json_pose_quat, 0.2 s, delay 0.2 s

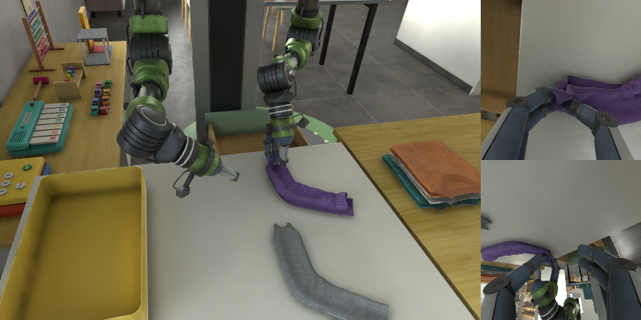R 538 -30 887, -54 34 -77, -53 -85 0, 51, tips 0 -34 146, 12 33 147, -12 33 147. L 401 130 806, -5 -2 -100, 95 30 -6, 0, tips 0 5 141, 12 -8 144, -12 -8 144. Base. Camera 1128 -34 1416, -76 7 -64, 5 100 4
{"right": {"position": [0.538, -0.030, 0.887], "rotation": [0.095, -0.904, 0.257, 0.327], "gripper": 0.051, "thumb": [0.000, -0.034, 0.146], "index": [0.012, 0.033, 0.147], "middle": [-0.012, 0.033, 0.147]}, "left": {"position": [0.401, 0.130, 0.806], "rotation": [0.016, -0.590, -0.807, 0.023], "gripper": 0.000, "thumb": [0.000, 0.005, 0.141], "index": [0.012, -0.008, 0.144], "middle": [-0.012, -0.008, 0.144]}, "base": [0.000, 0.000, 0.000]}

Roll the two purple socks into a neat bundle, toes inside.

{"right": {"position": [0.539, -0.030, 0.887]}, "left": {"position": [0.415, 0.134, 0.821], "rotation": [0.125, -0.576, -0.789, 0.174], "thumb": [0.000, -0.016, 0.127], "index": [0.012, 0.012, 0.134], "middle": [-0.012, 0.012, 0.134]}}
